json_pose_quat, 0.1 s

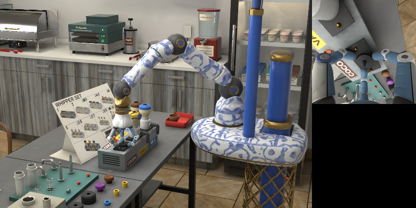R 445 372 93, 0 1 -100, -50 87 1, 44, tips 0 -30 132, 26 15 132, -26 15 133. Base. Camera -352 2005 818, 35 -89 -28, -93 -37 0
{"arm": {"position": [0.445, 0.372, 0.093], "rotation": [0.002, -0.257, 0.966, 0.004], "gripper": 0.044, "thumb": [0.000, -0.030, 0.132], "index": [0.026, 0.015, 0.132], "middle": [-0.026, 0.015, 0.133]}, "base": [0.000, 0.000, 0.000]}

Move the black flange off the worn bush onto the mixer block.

{"arm": {"position": [0.445, 0.372, 0.092], "rotation": [0.003, -0.258, 0.966, 0.004], "gripper": 0.037, "thumb": [0.000, -0.024, 0.132], "index": [0.022, 0.013, 0.132], "middle": [-0.022, 0.013, 0.133]}}
